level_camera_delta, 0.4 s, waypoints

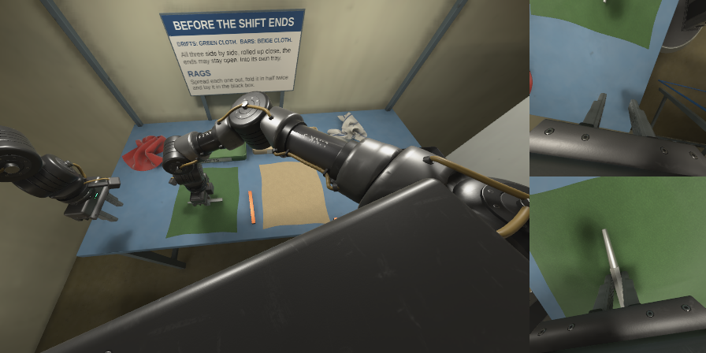R -233 656 304, 0 100 0, -10 0 100, 15. L -475 531 209, 0 100 0, 10 0 -100, 40. Base. Head -23 57. Camera 672, 0 84 54, 100 0 0

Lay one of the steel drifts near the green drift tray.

R500500500500500499515 L500500500 E501500
